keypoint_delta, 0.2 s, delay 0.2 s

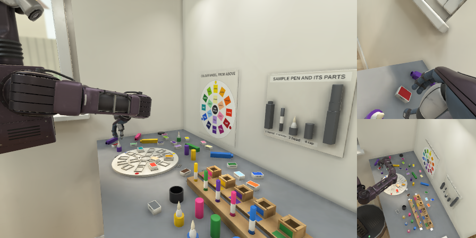R -336 282 958, 0 100 0, -79 0 61, 36, tips 13 15 104, 20 64 105, 5 64 105, -8 34 55, -18 33 50. Base. Camera 349, 0 19 98, 100 1 0

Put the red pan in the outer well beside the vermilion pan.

R478512513508501501494501498t500500500i500501500m500501500r500500500l500500500 B500500500
